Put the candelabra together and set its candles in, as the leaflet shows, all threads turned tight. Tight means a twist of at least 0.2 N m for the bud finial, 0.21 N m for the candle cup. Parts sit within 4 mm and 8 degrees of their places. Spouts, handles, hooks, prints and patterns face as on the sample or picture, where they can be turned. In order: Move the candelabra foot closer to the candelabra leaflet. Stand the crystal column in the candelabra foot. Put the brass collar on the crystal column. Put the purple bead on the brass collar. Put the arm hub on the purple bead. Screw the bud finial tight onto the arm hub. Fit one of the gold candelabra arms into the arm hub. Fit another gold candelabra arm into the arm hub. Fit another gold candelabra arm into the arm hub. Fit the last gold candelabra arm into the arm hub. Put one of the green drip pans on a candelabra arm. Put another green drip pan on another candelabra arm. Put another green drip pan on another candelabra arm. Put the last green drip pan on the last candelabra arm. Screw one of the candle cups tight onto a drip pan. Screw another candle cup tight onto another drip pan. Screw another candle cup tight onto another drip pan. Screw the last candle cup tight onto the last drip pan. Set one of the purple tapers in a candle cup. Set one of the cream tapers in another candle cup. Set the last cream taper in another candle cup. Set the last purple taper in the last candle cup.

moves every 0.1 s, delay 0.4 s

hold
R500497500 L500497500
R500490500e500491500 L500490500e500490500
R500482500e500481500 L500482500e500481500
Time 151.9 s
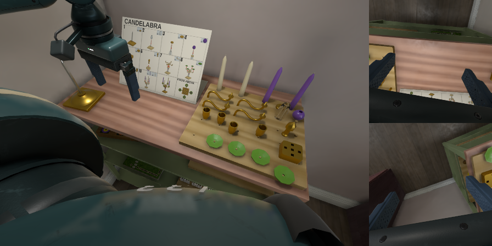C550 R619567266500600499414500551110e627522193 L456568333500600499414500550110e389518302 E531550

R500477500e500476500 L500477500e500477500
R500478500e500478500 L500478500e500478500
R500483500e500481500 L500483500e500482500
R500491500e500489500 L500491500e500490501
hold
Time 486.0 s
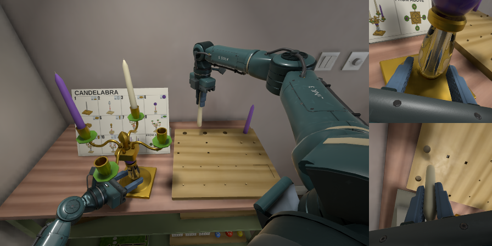C537 R515590401501600500554499416016e559535342 L457630342558532575579501438055e422609225 E465537

R467472466500498501500e493484498
R468473465500497501500
R468474464499497500500
R469475464499497500500
R469475462500497500500
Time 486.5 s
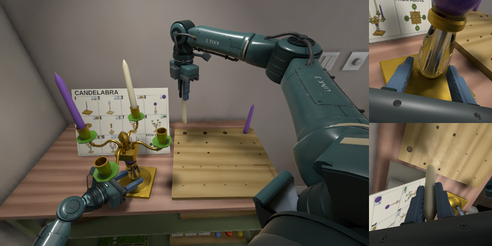C537 R499575386501600500558499418016e557527341 L457630342558532575579501438055e422609225 E465537

R470476461500497500500
R471477460499497500500
R472478460499497500500
R472479458500497500500
R473479457500497501500e479482493
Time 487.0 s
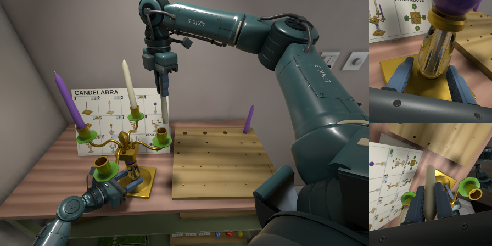C537 R481560365501600501563500422016e551519340 L457630342558532575579501438055e422609225 E465537

R474481457e478482491
R474482455499498500500
R475485454499497500500
R476487453500497500500e477481486
R478492454500497500500e479478484
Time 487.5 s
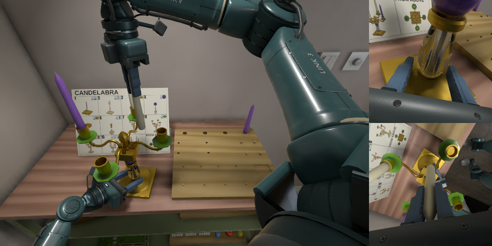C537 R466548342500600501566500425016e540512337 L457630342558532575579501438055e422609225 E465537

R481498458e481484486
R488505471e487494492
R494509485499499501500
R498507495
R499503499
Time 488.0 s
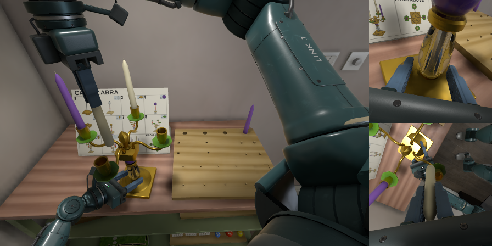C537 R455542320500600501570500428016e527502330 L457630342558532575579501438055e422609225 E465537

hold
hold
R499503501501500499500
R499507501
R499509501
R500509501
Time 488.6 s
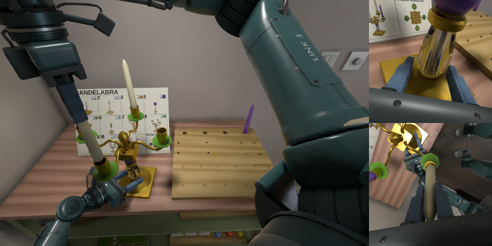C537 R451544311500600500571500429016e523500328 L457630342558532575579501438055e422609225 E465537

R500509500501500500500
R500510500
R500511500
R500511501
R500510501
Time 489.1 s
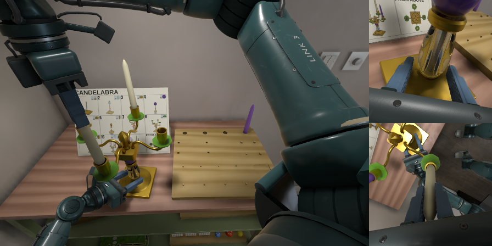C537 R451547311500600501571500429016e523501329 L457630342558532575579501438055e422609225 E465537

R500509501
hold
hold
hold
R500501502
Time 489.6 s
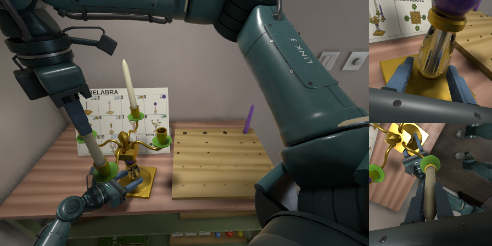C537 R451551311500600502571501429016e523503330 L457630342558532575579501438055e422609225 E465537

R500500503499500500519
R500500503
hold
hold
R500499502
R504498506
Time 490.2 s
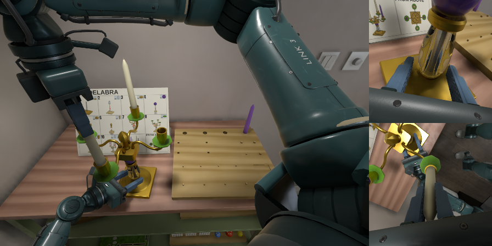C537 R451552311500600501571500429018e523503330 L457630342558532575579501438055e422609225 E465537

R510497511
R520495519
R529495527
R536498532
R540502534
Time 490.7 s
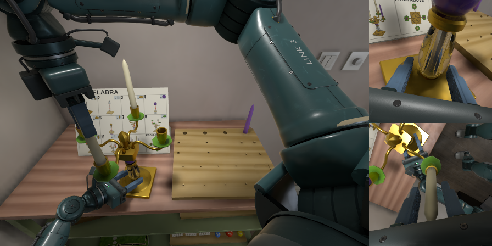C537 R452552312500600501571500429035e524503330 L457630342558532575579501438055e422609225 E465537

R543505535
R544507535
R543508534
R543509534e540514499
R543510534500499499500e539515497
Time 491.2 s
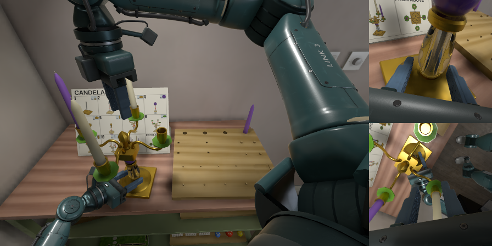C537 R465550324500600501571500429035e541506335 L457630342558532575579501438055e422609225 E465537

R543509534e536515495
R543510534e533516494
R543511533e530516493
R543512533500500500500e528516492
R542512533
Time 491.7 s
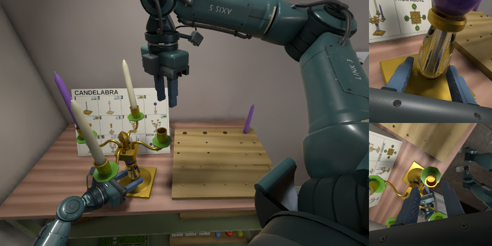C537 R488554342500600500571500429035e563515336 L457630342558532575579501438055e422609225 E465537

R543512533
R542513533
R542513533
R542514532
R543515532
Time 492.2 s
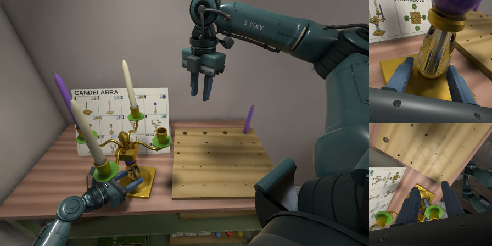C537 R514561362500600500572500430035e580524332 L457630342558532575579501438055e422609225 E465537

R543515533
R542515533500499499500
R542516532e502500498
R541517532
R541518532501500500500
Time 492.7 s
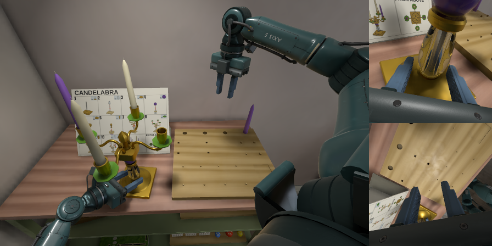C537 R536568379500600499572499430035e588530328 L457630342558532575579501438055e422609225 E465537

R540521532
R539522531
R536524529
R531526525
R519523517
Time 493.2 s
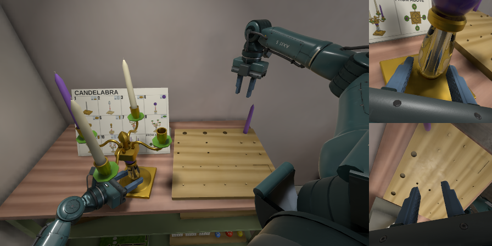C537 R557576394501600499572499431035e588532328 L457630342558532575579501438055e422609225 E465537

R509517510
R502509505
hold
hold
hold
